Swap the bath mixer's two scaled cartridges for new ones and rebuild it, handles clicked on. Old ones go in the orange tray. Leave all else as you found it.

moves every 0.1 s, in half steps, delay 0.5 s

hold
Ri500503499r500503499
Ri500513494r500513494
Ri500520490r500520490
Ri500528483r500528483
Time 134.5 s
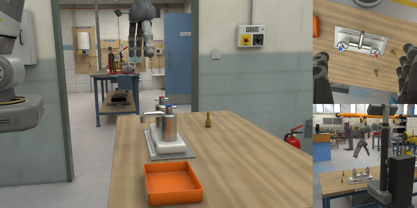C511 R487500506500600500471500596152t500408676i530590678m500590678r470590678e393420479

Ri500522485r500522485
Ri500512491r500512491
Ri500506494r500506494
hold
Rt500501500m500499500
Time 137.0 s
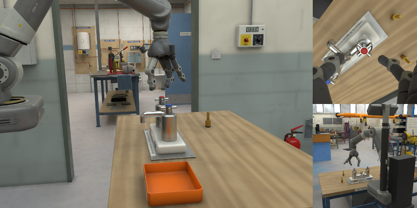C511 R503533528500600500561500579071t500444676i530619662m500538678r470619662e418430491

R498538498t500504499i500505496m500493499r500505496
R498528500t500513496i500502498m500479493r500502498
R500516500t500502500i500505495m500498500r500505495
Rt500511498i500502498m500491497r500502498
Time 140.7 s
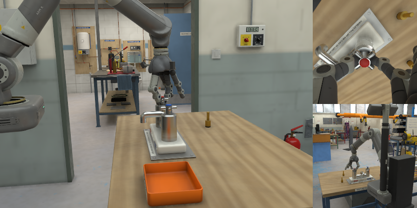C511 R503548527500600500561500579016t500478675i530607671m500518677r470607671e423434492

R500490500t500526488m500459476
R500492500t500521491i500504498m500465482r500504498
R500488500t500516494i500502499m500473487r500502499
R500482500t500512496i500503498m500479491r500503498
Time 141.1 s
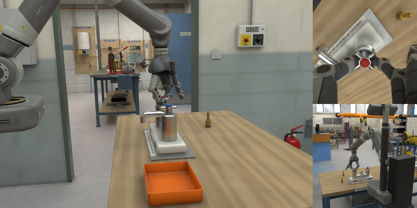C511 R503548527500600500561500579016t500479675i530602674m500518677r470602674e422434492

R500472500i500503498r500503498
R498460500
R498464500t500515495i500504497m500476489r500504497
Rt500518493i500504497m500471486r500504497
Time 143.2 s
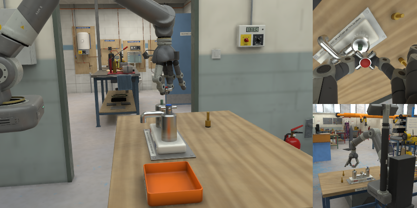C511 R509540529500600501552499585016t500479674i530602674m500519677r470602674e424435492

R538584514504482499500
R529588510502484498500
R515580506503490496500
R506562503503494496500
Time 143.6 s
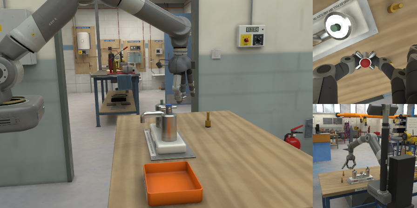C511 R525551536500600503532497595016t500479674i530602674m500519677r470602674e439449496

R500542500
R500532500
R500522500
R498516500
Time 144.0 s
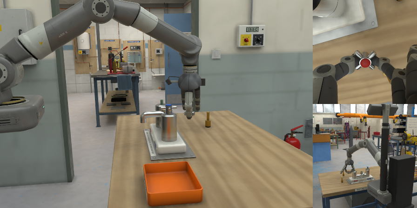C511 R534570540500600505517495598016t500479674i530602674m500519677r470602674e450464498

hold
hold
Rt500514495i500503498m500474489r500503498
R500500500t500501500i500501500m500499500r500501500
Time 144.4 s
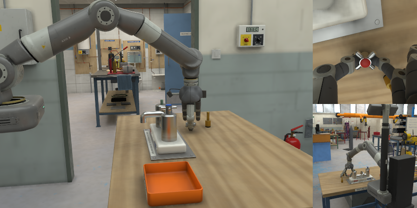C511 R534581540501600506514494599016t500479674i530602674m500519677r470602674e453469498

Rt500498500m500501500
Rt500497500m500502499
Rt500496500m500502499
Rt500490500i500506496m500508499r500506496
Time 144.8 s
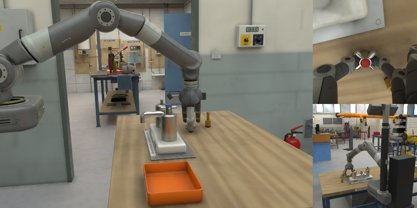C511 R534582540501600506514494599016t500480674i530602674m500519677r470602674e454469499

Rt500478501i500513491m500518500r500513491
R500494500t500468501m500522500
R500464500500502500500t500468500i500512491r500512491
R498426500500504500500t500483500i500511491r500511491
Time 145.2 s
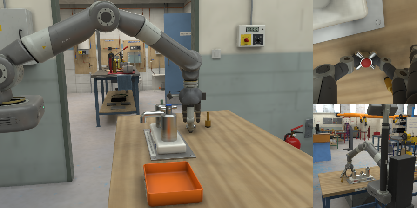C511 R534582540501600506514494599021t500478674i530603674m500522678r470603674e454469499

R492402499498510500500t500499500m500503500
R485396494498516502500t500507501i500506495r500506495
R475398490498524502500
R464402484498532502500
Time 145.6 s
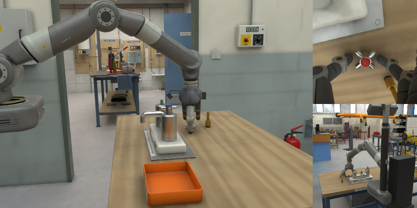C511 R534581540501600506515494599061t500456675i530614666m500540678r470614666e453469498

R445412477498542502500
R430428469497552504500
R416452465497560506500
R411476462495566505500
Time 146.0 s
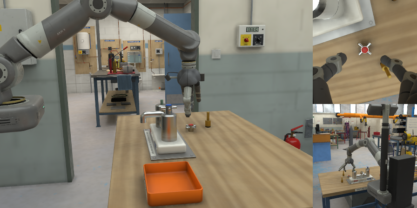C511 R532560539502600505524495597073t500449676i530624658m500546678r470624658e447459498

R424500468495564505500
R443516477497554506500
R470516485497532504500
R491506495
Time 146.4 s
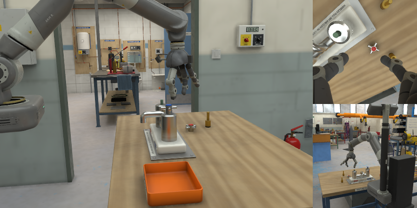C511 R519542534502600503557496582071t500452676i530625657m500546678r470625657e433443495

hold
hold
R500536502500500500500
R500566502
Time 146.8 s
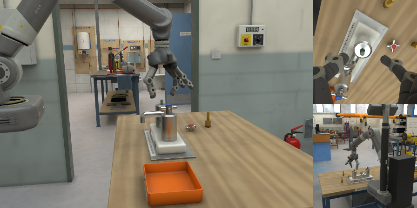C511 R504542527500600500587500550070t500452676i530624657m500546678r470624657e420433494

R500568502
R500552500
R498528498
hold
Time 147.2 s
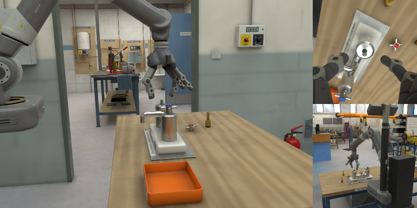C511 R503543527500600500587500549070t500452676i530624657m500546678r470624657e420432494

hold
hold
Rt500504500m500496500
Rt500512500m500488500
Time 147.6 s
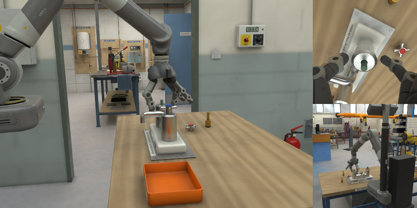C511 R503557527500600500587500549070t500452676i530624657m500546678r470624657e424436496

Rt500512500
Rt500512500m500488500
Rt500508500m500493500
Rt500504498i500499501m500492498r500499501
Rt500509497i500495504m500484495r500495504
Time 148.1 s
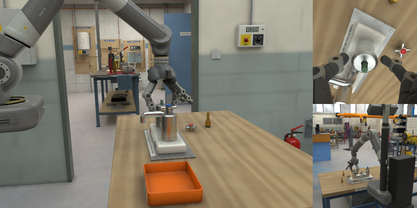C511 R503557527500600500587500549070t500452676i530624657m500545678r470624657e425436496

Rt500513496i500491507m500477493r500491507
Rt500514496i500492507m500479494r500492507
Rt500516496i500492506m500478494r500492506
R500496500i500492506r500492506
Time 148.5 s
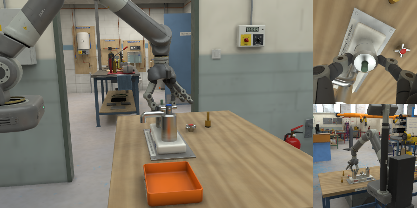C511 R503557527500600500587500549050t500463677i530624657m500536679r470624657e425436496

R500484500i500492505r500492505
R500466500i500492505r500492505
R500446500i500493505r500493505
R500432500i500492504r500492504
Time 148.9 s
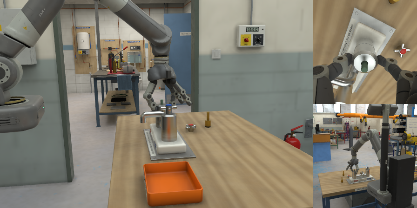C511 R503557527500600500587500549048t500463676i530616664m500534678r470616664e425436496

R500434500i500496502r500496502
R500444500i500500499r500500499
R500468500i500497501r500497501
hold
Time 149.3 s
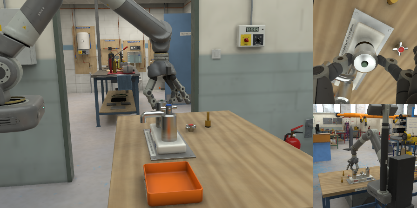C511 R503552527500600500587500549048t500463676i530607671m500534678r470607671e423435496

Ri500494503r500494503
hold
R504500499500506500500
R524496489500538500500
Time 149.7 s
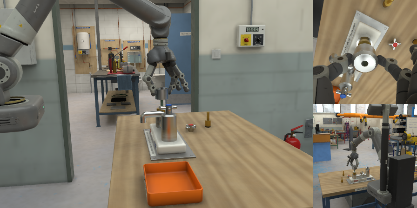C511 R503538527501600500587499549048t500463676i530602673m500534678r470602673e418431494

R548494479500572500500
R565500472502584500500
R574512467502586500500
R578530463500586498500
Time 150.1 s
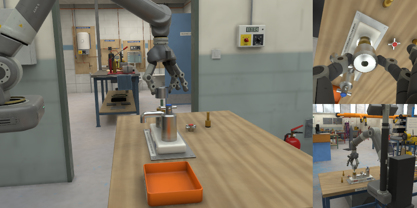C511 R503538527500600500588500548048t500463676i530597676m500534678r470597676e418431494

R576548465500582498500
R563568471500570498500
R550582477498558498500
R535592485498546498500
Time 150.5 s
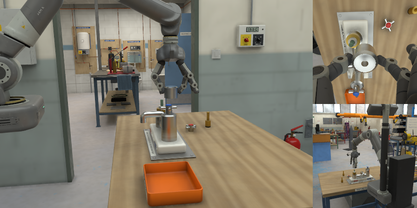C511 R515538522500600500600500496048t500463676i530596676m500534678r470596676e424435496

R522596491500534498500
R511588494500524498500
R505574497501514496500
R500554500500506498500
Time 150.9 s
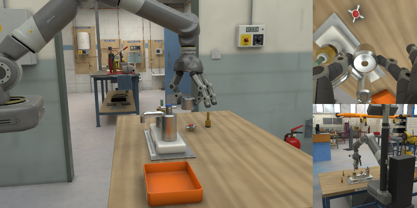C511 R530551515500600500581500441048t500463676i530596676m500534678r470596676e437447500

R498536500
R498526500
R498518500
hold
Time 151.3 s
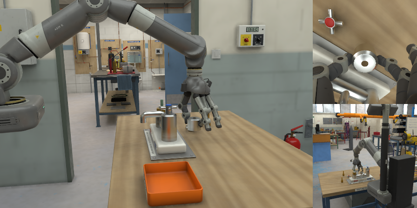C511 R535571513500600499563500423048t500463676i530596676m500534678r470596676e445459503

hold
R500504500
hold
Rt500493500i500496501m500507500r500496501
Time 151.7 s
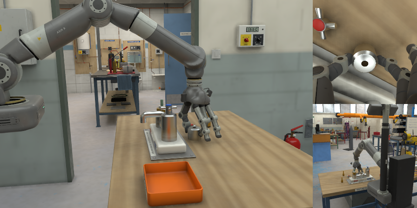C511 R535579513500600499562500422048t500463676i530596676m500534678r470596676e448463504

Rt500489500i500498500r500498500
R498504500500500500500t500488500i500491504m500508501r500491504
Rt500491500i500490504m500508501r500490504
Rt500498500m500506500
Rt500502501i500490503m500503500r500490503
Ri500490503r500490503
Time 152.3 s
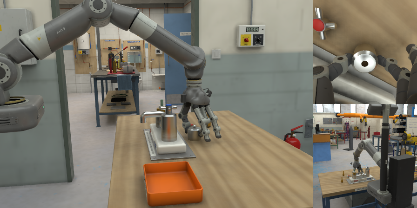C511 R535579513500600500562499422049t500463675i530595676m500535678r470595676e448463504

Rt500503500i500490503r500490503
Rt500503499i500490502m500499500r500490502
Ri500490502r500490502
Rt500501500i500490502r500490502
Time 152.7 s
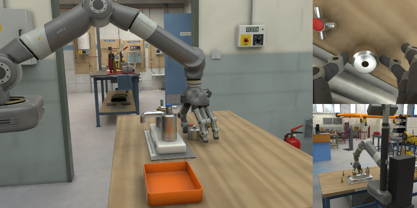C511 R535580513500600500562499422069t500452675i530585680m500544678r470585680e448463504

Ri500490502r500490502
Rt500499501i500490501r500490501
R500494500t500499500i500486501r500486501
R500466500500502500500i500488500r500488500
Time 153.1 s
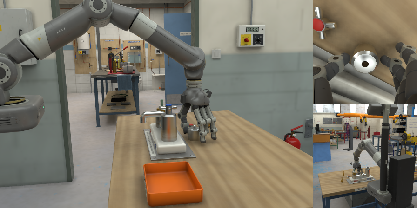C511 R535579513500600500562499422066t500456676i530574683m500545678r470574683e448463504

R500434500500506500500i500489499r500489499
R498410502500516500500i500492499r500492499
R494404501500526500500i500493498r500493498
R489404504500538500500i500493498r500493498
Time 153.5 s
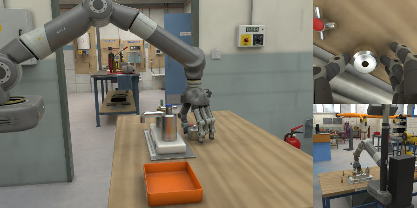C511 R535579513500600500562499422065t500456676i530562685m500545678r470562685e448463504

R485406508500548502500i500494498r500493498
R476412512500562502500i500493498r500493498
R467422515500576502500i500494498r500494498
R461440516500582502500i500494497r500494497
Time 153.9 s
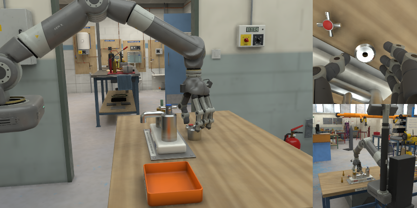C511 R534567513501600500557499418066t500455676i530548685m500545678r470548685e444457504

R461458518500582502500i500495497r500495497
R461476518500582502500i500495497r500495497
R459488518500584500500
R457498518500584500500
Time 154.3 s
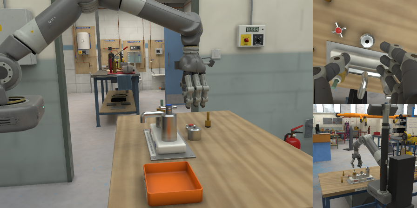C511 R531546515501600500523500403066t500455676i530540682m500545678r470540682e436449506

R459502518500582502500
R461510518500582502500
R461516518500582502500
R459520518500584500500
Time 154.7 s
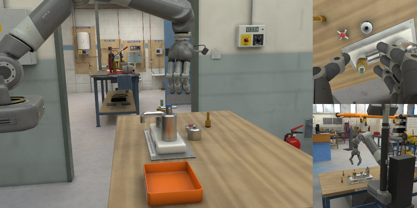C511 R522535519500600500460500408066t500455676i530532679m500545678r470532679e426443511

R463522517498584500500
R470522514498582502500e471522556
R478518509500576502500e474542577
R489508506500546500500e483534556
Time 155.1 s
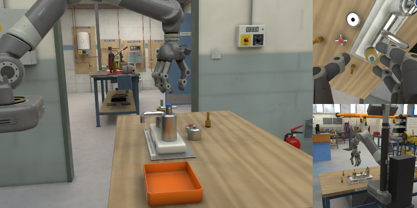C511 R513536523500600500413500451066t500455676i530531678m500545678r470531678e418440517

R495502503500514500500e493514519
hold
hold
R500526500e505522521
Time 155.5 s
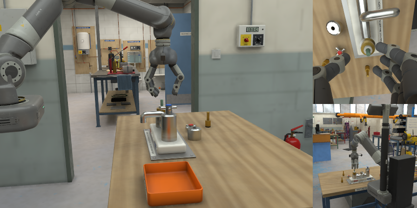C511 R505541527500600500401500515066t500455676i530531678m500545678r470531678e410442527

R500552498e507546546
R502560500e508558552
R500556500e507558548
R498546498e505542531
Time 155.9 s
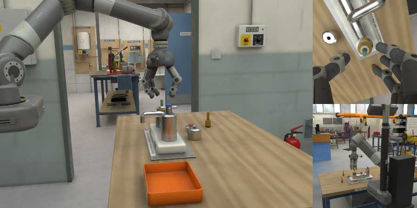C511 R503542527500600500406500535066t500455676i530531678m500545678r470531678e408447534

R500534498
R500518498
hold
hold
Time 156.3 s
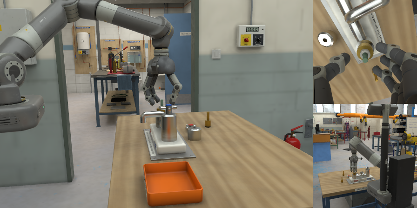C511 R503551527499600500406499535066t500455676i530531678m500545678r470531678e409455542

hold
Rt500512500m500490500
Rt500514500m500487500
R500500500m500487500
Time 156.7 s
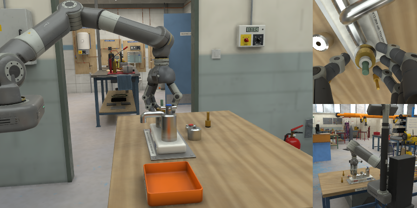C511 R503558527500600500406500535066t500455676i530531678m500545678r470531678e411461546

Rm500487500
hold
Rt500504500m500487499
Rt500506500m500486498
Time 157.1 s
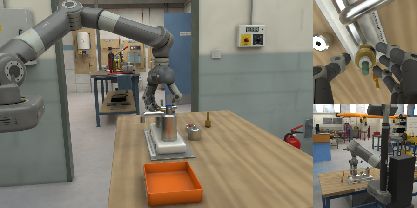C511 R503558527500600500406500534057t500460676i530531678m500540678r470531678e411461546

Rt500508500
Rt500509498
Rt500511497
Rt500511496
hold
R500502500500494500500
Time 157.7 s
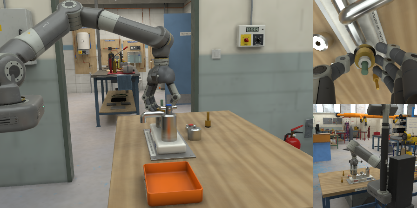C511 R503558527500600500406500534039t500467677i530531678m500530680r470531678e411461546

R500502500500454500500
R500502500500412498500
R500500500500396498500
R500500500500392500500
R500500500500392500500
R500500498500394498500
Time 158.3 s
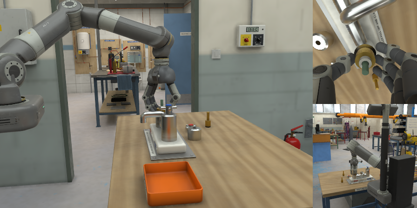C511 R503558527499600500404499528038t500469676i530531678m500530680r470531678e411461546

R500500498500394498500
R500500498500394500500
R500500498500394500500
R500500498502394500500
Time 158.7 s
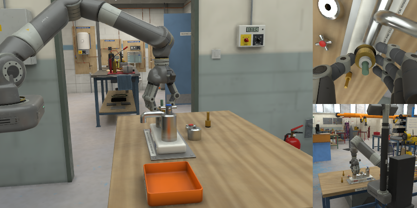C511 R503558527499600500413499450038t500469676i530531678m500530680r470531678e413452537

R500500498502392500500
R500500498502392500500
R500500498502394500500
R500500498500394500500
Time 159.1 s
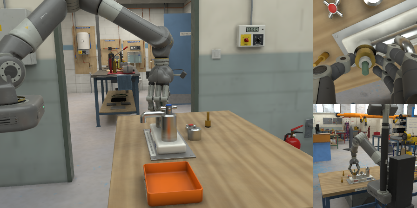C511 R503558527499600499478499402038t500469676i530531678m500530680r470531678e415445527

R500500498500394500500
R502500498502394500500
R502500498502394500500
R502500498500394500500
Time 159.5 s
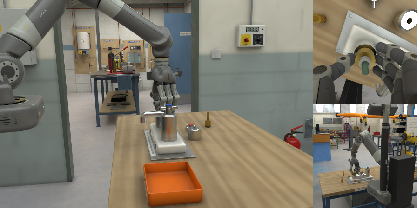C511 R503558527500600500558500419038t500468676i530531678m500530680r470531678e418441518

R502500498500392500500
R502500498500394502500e512500476
R502500498500394502500
R502500498500394502500
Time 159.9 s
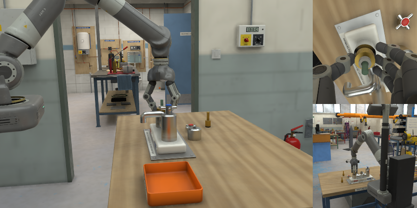C511 R503558527500600500599500488038t500468676i530531678m500530680r470531678e420438510

R502500498500394502500
R502500498500394500500
R502500498500394500500
R502500500500394502500
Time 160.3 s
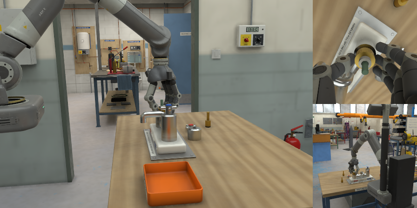C511 R503558527500600500575500566038t500468676i530531678m500530680r470531678e422437503

R502500500500394502500
R502500500500392500500
R500502500500394500500
R500502500500394500500e509504483
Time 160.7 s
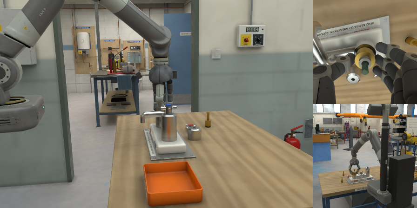C511 R503558527501600500502500600038t500469676i530531678m500530680r470531678e425436497

R502500500500396500500
R500500500498402500500
R500500500500438500500
R500500500500478500500
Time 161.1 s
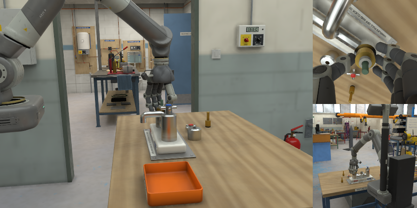C511 R503558527500600500427500569038t500469676i530531678m500530680r470531678e427437491

hold
hold
Rt500485499m500510500
Rt500479499m500513500
